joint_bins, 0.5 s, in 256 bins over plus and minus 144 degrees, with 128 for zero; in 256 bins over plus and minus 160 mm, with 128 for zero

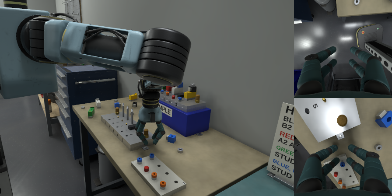R joints 83 69 -109 122 -107 70 -91, 373 -260 913, 1 0 -100, 85 -53 0, 23, tips 18 -20 131, 19 20 131, -19 16 130, -19 -16 130. L joints 98 124 -99 135 -95 91 -94, 247 450 1030, 0 0 -100, -25 -97 0, 32, tips 19 24 131, 19 -24 131, -19 -24 131, -19 24 131. Torso joints 780. Base. Camera -93 -752 1288, 64 71 -30, 74 -67 2

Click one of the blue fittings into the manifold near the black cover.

127 139 128 131 127 128 114 56 128 128 128 128 128 128 128 129 128 128 127 128 128 128 128 128 128 128 128 73 128 128 128 128 128 128 128 128 128 128 128 128 128 128 128 128
